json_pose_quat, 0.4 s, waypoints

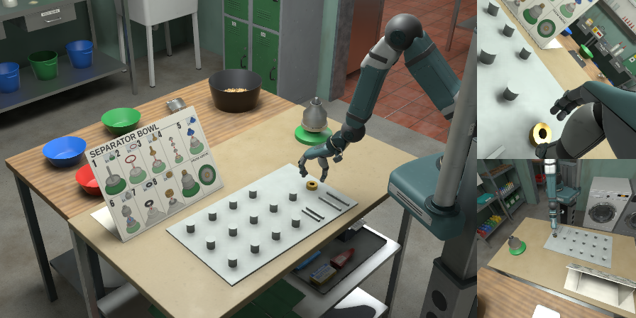R 424 259 63, 0 0 -100, 83 55 0, 49, tips 15 15 124, 24 79 125, 7 79 125. Base. Camera -883 1121 1158, 76 -34 -55, -41 -91 0
{"arm": {"position": [0.424, 0.259, 0.063], "rotation": [0.000, -0.474, -0.881, 0.000], "gripper": 0.049, "thumb": [0.015, 0.015, 0.124], "index": [0.024, 0.079, 0.125], "middle": [0.007, 0.079, 0.125]}, "base": [0.000, 0.000, 0.000]}

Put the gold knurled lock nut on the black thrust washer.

{"arm": {"position": [0.428, 0.259, 0.024], "rotation": [-0.001, -0.474, -0.880, 0.000], "thumb": [0.015, 0.015, 0.125], "index": [0.024, 0.078, 0.125]}}
